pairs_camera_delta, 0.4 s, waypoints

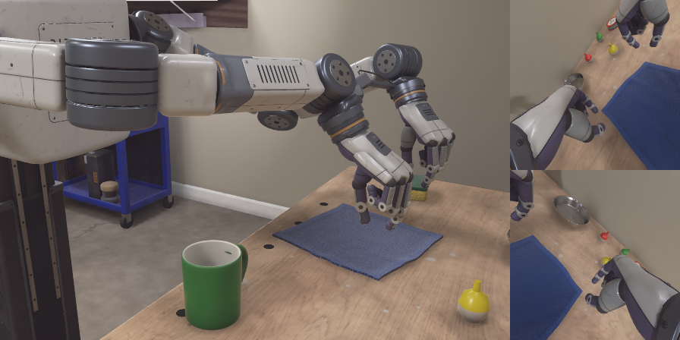R 189 75 768, -5 94 33, 88 20 -43, 12, tips 15 27 124, 15 66 126, 6 44 74, -10 40 66, -21 39 60. L 303 14 933, -3 94 35, -49 -32 81, 13, tips 15 -27 125, 15 -66 126, 6 -44 74, -10 -40 67, -22 -39 60. Base. Camera 404, 1 -95 -31

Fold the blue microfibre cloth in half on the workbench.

R: position x=+5 y=+56 z=+26 rotation rx=+0.1 ry=+0.1 rz=-0.1 grip=+1 thumb thumb_x=+0 thumb_y=+0 thumb_z=+1 index index_x=+0 index_y=+1 index_z=+0 middle middle_x=+0 middle_y=+0 middle_z=+0 ring ring_x=+0 ring_y=+0 ring_z=+0 little little_x=+0 little_y=+0 little_z=+0 | L: position x=+20 y=+77 z=-17 rotation rx=+0.0 ry=+1.6 rz=+0.0 grip=-1 thumb thumb_x=+0 thumb_y=+0 thumb_z=+0 index index_x=+0 index_y=+0 index_z=-1 middle middle_x=+0 middle_y=+0 middle_z=+0 ring ring_x=-1 ring_y=+0 ring_z=+0 little little_x=+0 little_y=+0 little_z=+0 | base forward=+0 left=+0 turn_left=+0.0
